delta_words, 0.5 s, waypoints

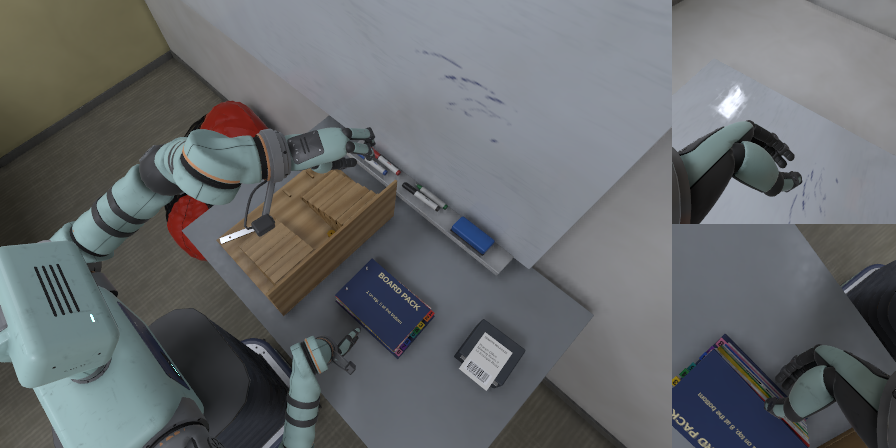R -31 1049 212, 64 40 66, -28 92 -28, 22, tips 13 22 105, 17 57 105, 4 57 105. L -4 467 340, 51 78 37, -80 59 -12, 15, tips 12 -25 104, 18 -53 106, 3 -53 105. Base. Camera 1872, -7 89 45, 100 8 0

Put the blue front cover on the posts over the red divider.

R right 18 up 24 away 109 tipnear 14 ccw 1 tipleft 14 open 1t500499500i500500500m500500500 L away 1 open 1t500500500i500500500m500500500 B500500500
